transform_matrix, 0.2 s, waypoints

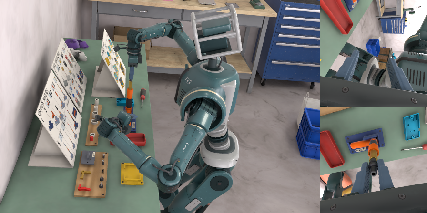R 397 -225 1055, 0 0 -100, 16 -99 0, 17. L 336 173 1028, -32 -87 -37, -39 -23 89, 55. Base. Camera 168 1683 1961, 3 -87 -48, -99 -9 11
right matrix: 0.987 0.160 0.002 0.397 0.160 -0.987 -0.002 -0.225 0.002 0.002 -1.000 1.055; gripper: 0.017
left matrix: 0.863 -0.392 -0.319 0.336 -0.428 -0.229 -0.874 0.173 0.269 0.891 -0.366 1.028; gripper: 0.055
base: 0.000 0.000 0.000

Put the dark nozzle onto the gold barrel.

right matrix: 0.947 -0.321 0.001 0.397 -0.321 -0.947 -0.003 -0.225 0.002 0.002 -1.000 1.053; gripper: 0.000
left matrix: 0.863 -0.391 -0.320 0.336 -0.428 -0.229 -0.874 0.173 0.269 0.891 -0.365 1.028
